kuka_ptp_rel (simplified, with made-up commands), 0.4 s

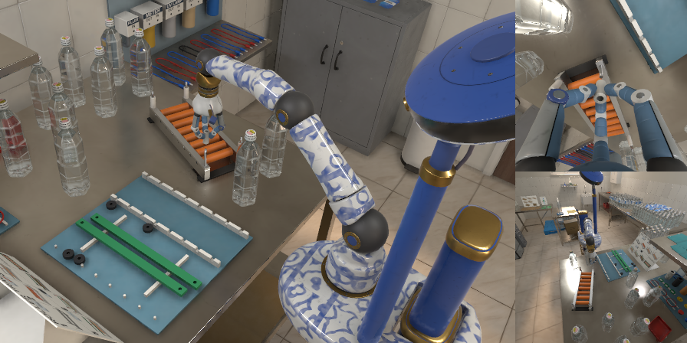R joints 11 47 -2 53 1 79 -30, 646 -125 188, 1 0 -100, 95 30 1, 13, tips 0 -16 146, 12 7 145, -12 6 145. Torso joints 577. Base. Camera -146 929 1200, 37 -66 -66, -83 -56 9

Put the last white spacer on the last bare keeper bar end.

PTP_REL {A1 -0.04, A2 1.81, A3 0.09, A4 -1.58, A5 0.07, A6 1.49, A7 0.13}
GRIP(0.1)
